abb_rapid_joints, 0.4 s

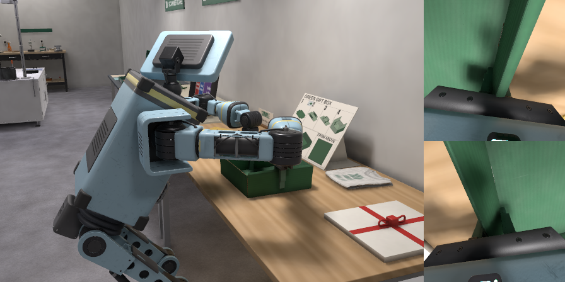R joints 122 35 -95 105 89 -85 70, 499 -142 836, 1 1 -100, 1 100 1, 26. L joints 117 31 -92 103 85 -88 73, 495 120 816, 0 1 -100, -1 100 1, 9. Torso joints 337. Base. Camera -183 -1409 1404, 30 91 -27, 95 -32 -1
T_ROB_R: MoveAbsJ [122.1,35.5,-94.9,105.1,88.8,-85.0,70.2], vmax, fine, tool0;
T_ROB_R: g_MoveTo 25.6;
T_ROB_L: MoveAbsJ [117.0,31.4,-91.8,103.4,84.8,-87.6,73.1], vmax, fine, tool0;
T_ROB_L: g_MoveTo 9.0;
Set_torso [337.5];
Set_base [0.0,0.0,0.0];

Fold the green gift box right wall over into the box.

T_ROB_R: MoveAbsJ [121.5,34.9,-96.2,104.3,87.5,-85.8,70.3], vmax, fine, tool0;
T_ROB_R: g_MoveTo 20.7;
T_ROB_L: MoveAbsJ [116.7,30.2,-93.1,102.7,83.7,-88.5,73.7], vmax, fine, tool0;
T_ROB_L: g_MoveTo 0.7;
Set_base [0.0,0.1,0.0];
